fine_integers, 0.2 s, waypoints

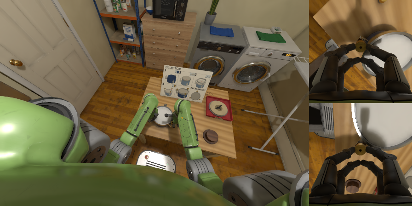R 404 -63 871, 0 0 -100, 98 21 0, 21, tips 19 -18 147, 18 19 146, -18 7 143, -18 -6 143. L 395 120 871, 0 0 -100, 85 -53 0, 21, tips 19 18 147, 18 -18 146, -18 -6 142, -18 6 142. Base. Camera 97 17 1631, 49 13 -86, 26 -97 0
40449,-6294,87129,-19697,-24457,71,2111,1860,-1821,14683,1842,1890,14645,-1842,699,14285,-1842,-643,14289,39537,11969,87117,27486,15175,-66,2072,1862,1841,14659,1842,-1832,14633,-1842,-639,14199,-1842,575,14217,0,0,0

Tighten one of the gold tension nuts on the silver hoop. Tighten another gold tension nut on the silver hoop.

40643,-6242,87129,-18035,-25693,98,2513,1833,-2102,14710,1842,2096,14667,-1842,948,14322,-1842,-892,14327,39782,11828,87117,26434,16943,-94,2548,1857,2138,14696,1842,-2138,14680,-1842,-912,14265,-1842,848,14284,24,-32,-2
